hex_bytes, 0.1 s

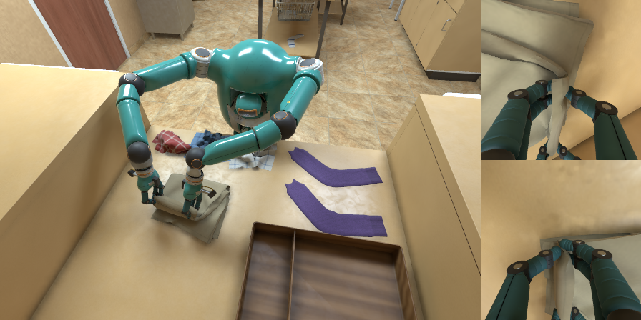R -372 824 501, -5 98 -17, 34 18 92, 0, tips 0 -7 143, 12 6 145, -12 8 145. L -224 823 442, -23 91 -34, -30 -40 -87, 3, tips 0 12 144, 12 -8 144, -12 -8 145. Base. Camera 878, -4 77 64, 100 5 0

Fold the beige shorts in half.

8057F182C800800800FFF8008008008008008008008008008037FD8357F48087FCFFF800800800800800800800800800800800800
